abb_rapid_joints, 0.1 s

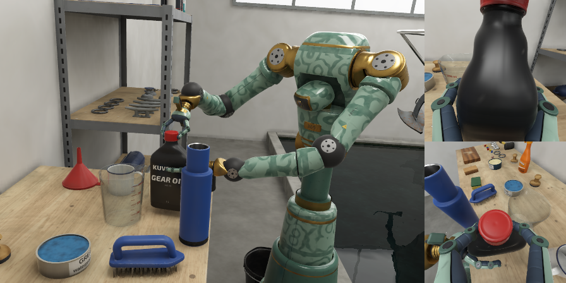R joints 18 44 -12 111 -126 57 -94, 461 -210 235, 72 39 -57, 47 -89 -1, 32, tips 0 -21 95, 0 22 96. L joints 41 -3 -70 55 -142 -10 -90, 458 -199 151, 57 -82 -5, -82 -57 0, 76, tips 0 44 97, 0 -43 97. Torso joints 573. Camera 1040 547 520, -67 -68 -30, -73 68 6
T_ROB_R: MoveAbsJ [17.6,44.1,-11.7,110.6,-126.1,57.3,-93.5], vmax, fine, tool0;
T_ROB_R: g_MoveTo 31.9;
T_ROB_R: Set_thumb [0.0,-21.2,95.5];
T_ROB_R: Set_index [0.0,21.6,96.2];
T_ROB_L: MoveAbsJ [41.0,-2.7,-69.9,55.3,-142.2,-10.2,-90.4], vmax, fine, tool0;
T_ROB_L: g_MoveTo 76.0;
T_ROB_L: Set_thumb [0.0,43.9,96.5];
T_ROB_L: Set_index [0.0,-42.9,96.6];
Set_torso [572.7];

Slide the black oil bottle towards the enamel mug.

T_ROB_R: MoveAbsJ [17.6,44.3,-11.5,110.9,-126.0,57.5,-93.3], vmax, fine, tool0;
T_ROB_R: g_MoveTo 16.9;
T_ROB_R: Set_thumb [0.0,11.6,76.0];
T_ROB_R: Set_index [0.0,-21.8,63.3];
T_ROB_L: MoveAbsJ [35.8,3.0,-65.8,66.4,-142.9,-5.8,-94.1], vmax, fine, tool0;
T_ROB_L: Set_thumb [0.0,44.5,96.7];
T_ROB_L: Set_index [0.0,-42.8,96.3];
